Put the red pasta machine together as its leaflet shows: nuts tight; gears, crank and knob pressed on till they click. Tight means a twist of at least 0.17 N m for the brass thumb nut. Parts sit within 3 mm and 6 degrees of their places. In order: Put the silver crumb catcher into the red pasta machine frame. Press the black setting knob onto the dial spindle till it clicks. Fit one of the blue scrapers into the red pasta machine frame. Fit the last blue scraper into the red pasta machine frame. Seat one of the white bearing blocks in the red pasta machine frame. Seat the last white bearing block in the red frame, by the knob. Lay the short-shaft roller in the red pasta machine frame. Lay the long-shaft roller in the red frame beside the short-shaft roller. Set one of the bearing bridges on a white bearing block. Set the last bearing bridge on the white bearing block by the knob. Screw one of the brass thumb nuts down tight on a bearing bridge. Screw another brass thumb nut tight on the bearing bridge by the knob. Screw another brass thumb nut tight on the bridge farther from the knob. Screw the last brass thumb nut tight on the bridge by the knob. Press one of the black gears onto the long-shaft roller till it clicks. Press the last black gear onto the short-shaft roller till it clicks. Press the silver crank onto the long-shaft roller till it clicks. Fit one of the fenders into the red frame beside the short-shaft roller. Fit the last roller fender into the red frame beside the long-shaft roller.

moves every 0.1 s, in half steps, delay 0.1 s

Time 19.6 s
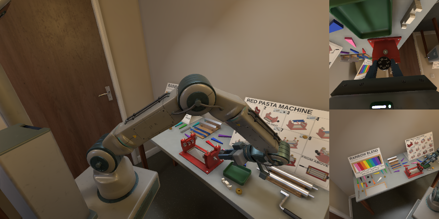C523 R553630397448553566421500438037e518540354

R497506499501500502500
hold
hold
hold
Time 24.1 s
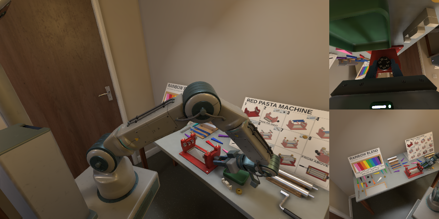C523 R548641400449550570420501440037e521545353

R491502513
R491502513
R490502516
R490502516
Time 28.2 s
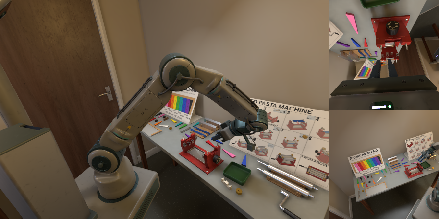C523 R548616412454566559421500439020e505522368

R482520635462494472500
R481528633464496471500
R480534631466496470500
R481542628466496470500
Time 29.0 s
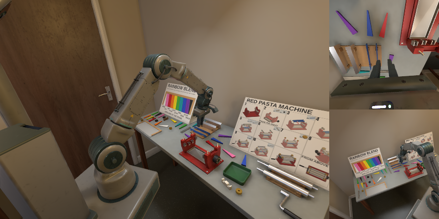C523 R539629469489599512426500433020e490525412

R495562551486498485500e479554572
R500538522494500492500
R499518507
R502504499
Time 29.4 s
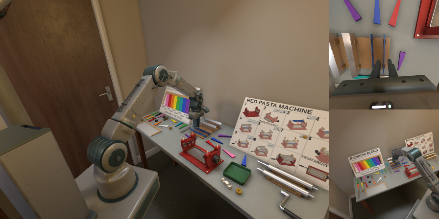C523 R538641481500600501427500432020e486536428

hold
hold
hold
R502506495500504500500
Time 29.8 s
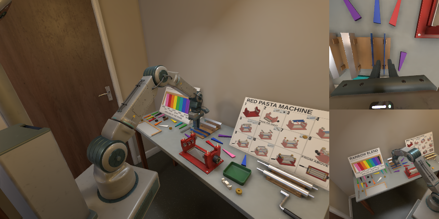C523 R538642482500600500427500432020e486536428

R505512491500510500500
R508526489498514501500
R508534489500514500500
R506536493500510500500
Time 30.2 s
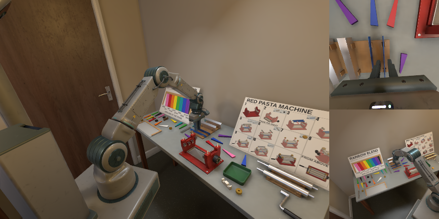C523 R539646480500600500422500437020e487537428

R501528497
R500518500
hold
hold
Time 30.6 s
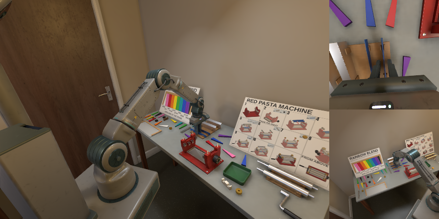C523 R539651480500600500420500440020e488540430

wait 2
R500488500
R500474500
R500460500
R500458500
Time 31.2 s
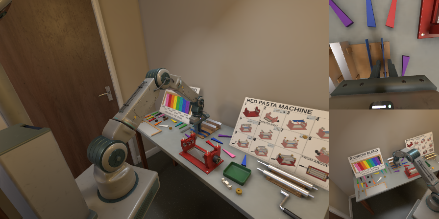C523 R539648480500600500420500440020e488539429

R500468500
R500484500
hold
hold
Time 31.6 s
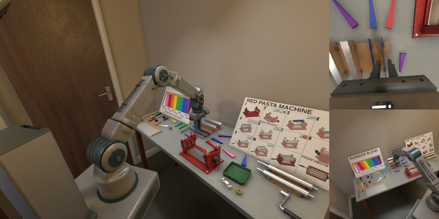C523 R539642480500600500420500440020e487536427

hold
R500508500
R500518500
R498532501
R498538501
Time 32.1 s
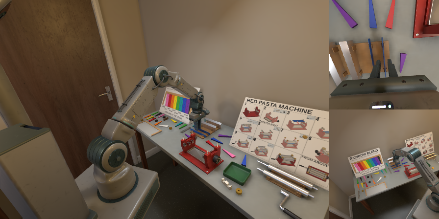C523 R539643480500600500420500440020e487537428

R498534501
R500522500
R500512500
hold
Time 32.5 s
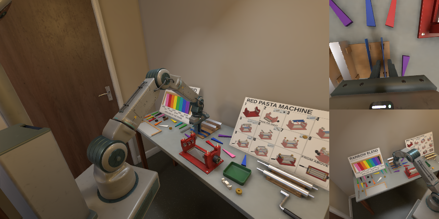C523 R539650480500600500420500440020e488540429

hold
R500500500
hold
hold
R500500500500500500480
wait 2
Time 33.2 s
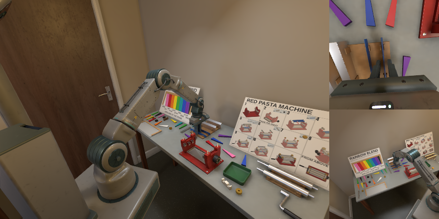C523 R539651480500600500420500440020e489540429

hold
R500494500
R500488500
R500478500
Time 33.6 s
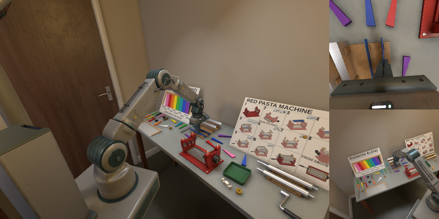C523 R539651480500600500420500440003e489540429

R500472500
R500466496
R498464487
R497452466
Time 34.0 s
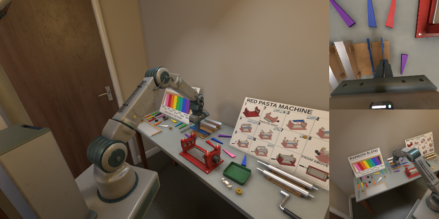C523 R539645480500600500420500440003e487537428

R494434436
R490420409
R488422391
R488432382e465422426
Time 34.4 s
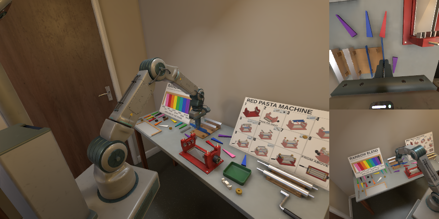C523 R538633468500600501420501440003e484525419

R487440375e462430425
R486450372
R487464369
R490496385
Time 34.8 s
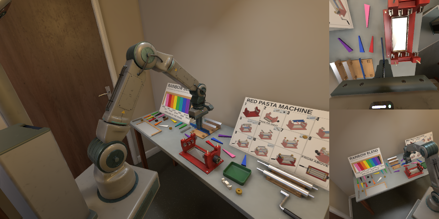C523 R536620443500600501420501440003e476510403

R492538413
R493560448
R498558477
R499536494
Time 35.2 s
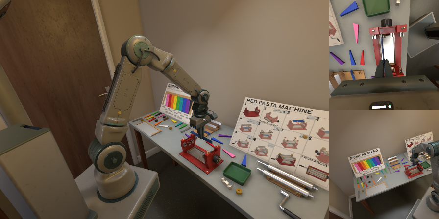C523 R534625425500600500420500440003e476507395

R500518500
hold
hold
hold
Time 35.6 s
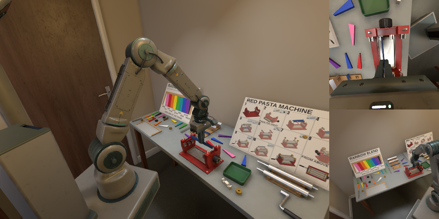C523 R534630424500600500420500440003e479509397

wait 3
R500504500500502500500
R500508500
R500516500
R500520500499500498500
R500524500
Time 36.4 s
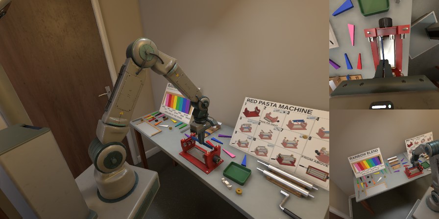C523 R534631424500600500420500441003e479509397

R500524500
R500520500
R500516500
hold
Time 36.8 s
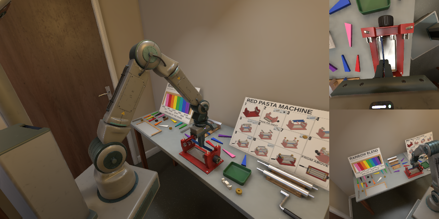C523 R534636424501600499420500440003e482511399

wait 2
R502502499
R502504499
hold
R500504500500500500511
hold
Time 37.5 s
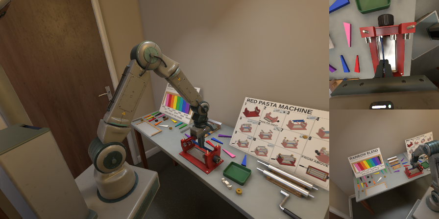C523 R534637424501600500420500440003e482512399

hold
hold
hold
hold
R500492500
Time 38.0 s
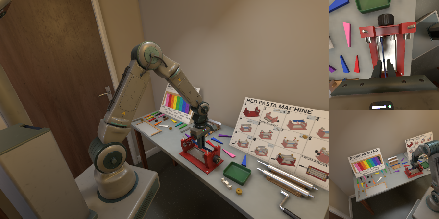C523 R534638424501600500420500440014e482512399

R500484500
R500476500
R501472502
R503466512
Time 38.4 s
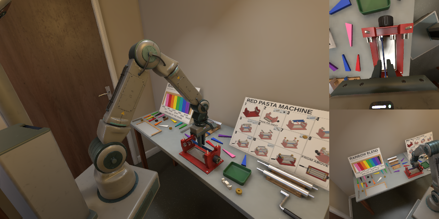C523 R534634424501600500420500440014e481510398

R508462531
R516458570
R525460608500498500506
R530474632e510538564
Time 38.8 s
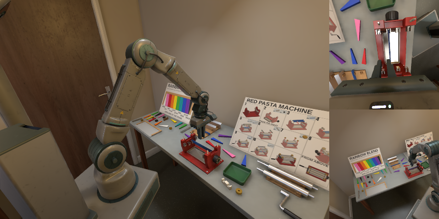C523 R536626434501600500420500440014e478509399

R531490640500498500500
R532508642500498500500
R533522639
R531546631500498500500
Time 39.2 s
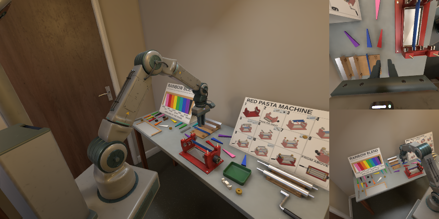C523 R542625462500600499421500439020e482519413

R529562621
R521574590503498501500
R514572558
R508548525
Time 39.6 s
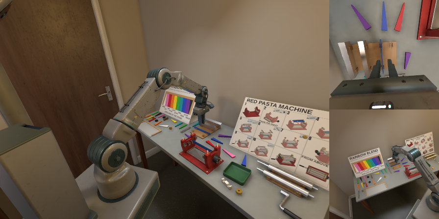C523 R547637484499600499421499438020e490539428

R502524510
hold
hold
hold
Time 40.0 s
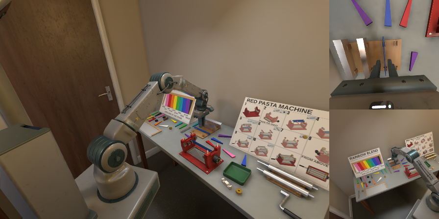C523 R547642486499600500421500438020e492545430

R501508497
R498518496500502500500
R498532496500504500500
R499538498
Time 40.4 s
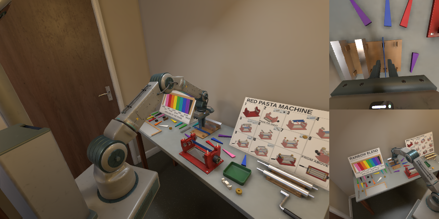C523 R547644486499600500421500439020e492545430

R499534498
R500524500
hold
R500504500
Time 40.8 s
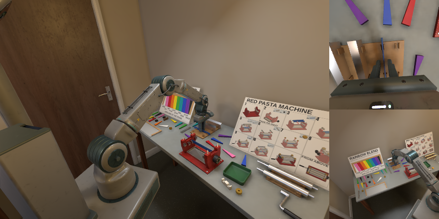C523 R547651486500600500420500440020e493548431

R500500500
hold
hold
R500500500500500500480
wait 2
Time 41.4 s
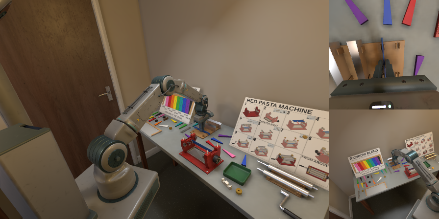C523 R547651486500600500420500440003e493549431

hold
R500496500
R500488500
R500478500
R500470500
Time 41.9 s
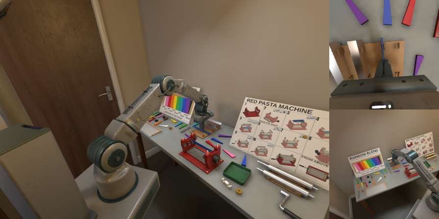C523 R547650486500600500420500440003e493548431

R498464496
R498458490
R491442471e478448482
R483420442
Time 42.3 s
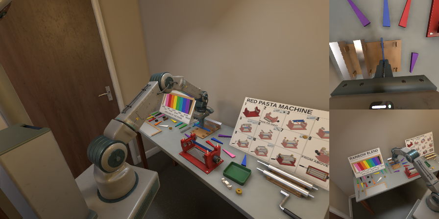C523 R547643485500600500420500440003e492544430

R474408413
R468416391
R463434376498502501500
R460450369
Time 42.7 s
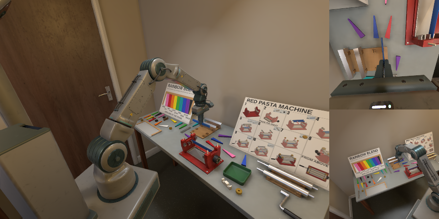C523 R542626469500600501420501440003e484525419

R459466362
R458482360
R460504364
R462530374
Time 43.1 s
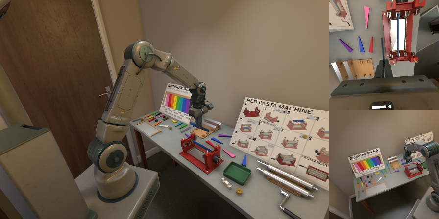C523 R534619442500600501420501440003e475509401

R470548399
R481554436
R490542469
R498524490
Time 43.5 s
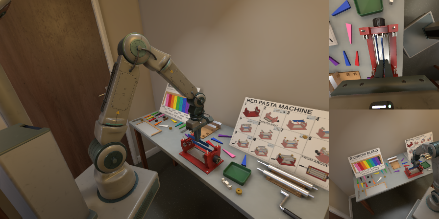C523 R529625422500600500420500440003e474505393

hold
hold
R500500500
hold
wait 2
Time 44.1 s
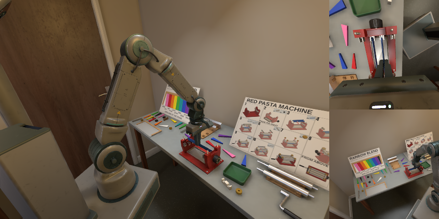C523 R528630420500600500420500440003e475506394

R500504500
R501508497
R501516497
R501520497
R500524500
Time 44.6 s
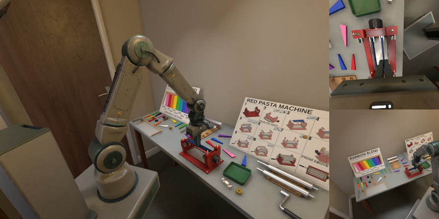C523 R528632420500600500420500440003e476506394

R500524500
R500522500
R500514500
hold
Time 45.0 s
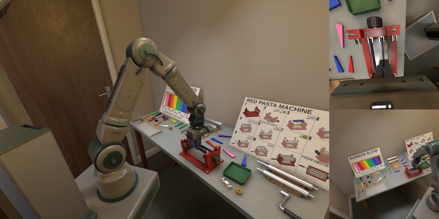C523 R528636420500600500420500440003e479509396

hold
R500502500499500498500
hold
hold
R500502500500500500511
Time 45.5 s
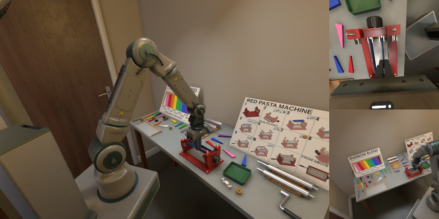C523 R528637420500600500420500440003e480509396

Re495502509
hold
hold
hold
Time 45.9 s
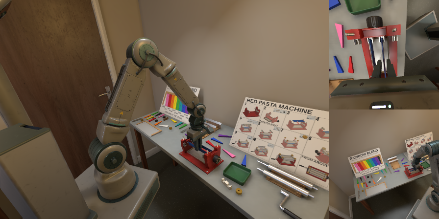C523 R528637420500600500420500440014e479509397

hold
hold
R500492500
R500484500
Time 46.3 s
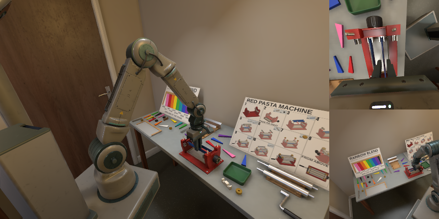C523 R528637420500600500420500440014e479509397

R500476500
R500470500
R502464495
R507458483498502501500
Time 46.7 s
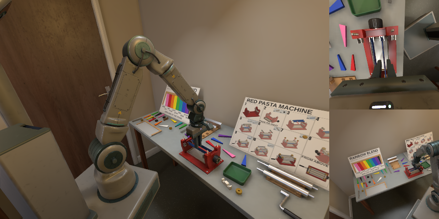C523 R528633420500600500420501440014e476507395

R522446454500506500500
R535438426500512500512
R548450395500516500500
R555478383500518500500
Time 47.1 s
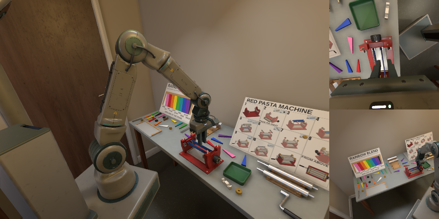C523 R534621409501600500417501445026e472503389

R557514378501518502500
R557540382501518502500
R549570397500514500500
R539590419499512498500
